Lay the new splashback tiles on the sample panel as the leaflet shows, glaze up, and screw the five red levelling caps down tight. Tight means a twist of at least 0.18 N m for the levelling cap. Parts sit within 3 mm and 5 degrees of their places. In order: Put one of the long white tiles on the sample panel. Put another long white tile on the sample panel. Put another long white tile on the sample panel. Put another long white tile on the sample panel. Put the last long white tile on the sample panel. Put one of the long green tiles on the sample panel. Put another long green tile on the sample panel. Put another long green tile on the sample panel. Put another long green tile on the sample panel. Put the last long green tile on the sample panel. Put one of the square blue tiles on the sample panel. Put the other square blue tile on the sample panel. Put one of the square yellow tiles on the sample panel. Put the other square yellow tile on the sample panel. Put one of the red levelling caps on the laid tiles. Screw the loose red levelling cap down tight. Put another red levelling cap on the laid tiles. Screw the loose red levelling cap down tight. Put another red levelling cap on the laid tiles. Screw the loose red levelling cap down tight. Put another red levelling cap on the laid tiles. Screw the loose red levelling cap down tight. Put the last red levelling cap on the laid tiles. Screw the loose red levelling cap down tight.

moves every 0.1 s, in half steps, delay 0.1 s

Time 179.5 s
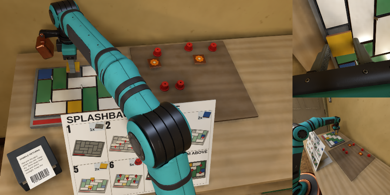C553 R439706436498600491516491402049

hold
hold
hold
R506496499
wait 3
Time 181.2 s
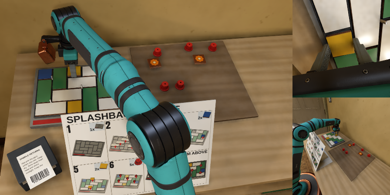C553 R440713436498600491516491402049

R502500500501500494500
R502500500501500494500
hold
hold
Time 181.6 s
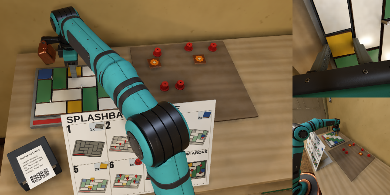C553 R440714437501600491515491402049

hold
R502498498500500500514
R502498498500500500508
hold
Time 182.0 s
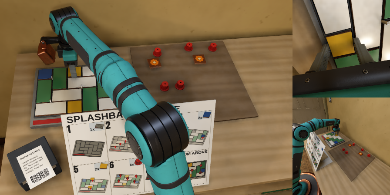C553 R440714437501600491515491402057

hold
R502494498
R502486498
R502472498
R506448499502498500500
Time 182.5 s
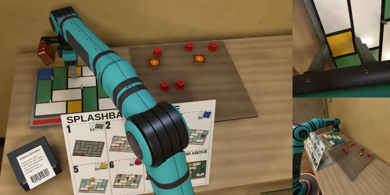C553 R440713437501600491515491402057

R519428497502494500479
R560422491502482500500
R604430485502468500500
R646452480504454501500
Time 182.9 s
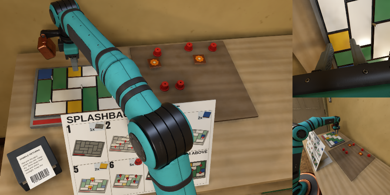C553 R446703436502600492522492403036

R669468478504444501500
R679484474504440501500
R684492474504438501500
R686496474504440502500
